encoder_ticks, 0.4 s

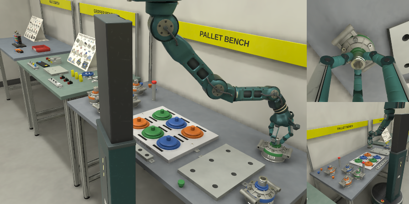R joints 14 37 52 -17 -52 -153, 616 -161 74, 0 0 -100, -82 57 0, 27, tips 0 -22 153, 19 11 153, -19 11 153. Torso joints 832. Base. Camera -353 -978 764, 35 84 -41, 93 -37 2
2207,2464,2644,1852,1456,309,27,0,-22,153,19,11,153,-19,11,153,832,0,0,2048

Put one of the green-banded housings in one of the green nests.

2206,2458,2676,1857,1432,301,9,0,8,135,-16,-9,126,16,-9,126,832,0,0,2048
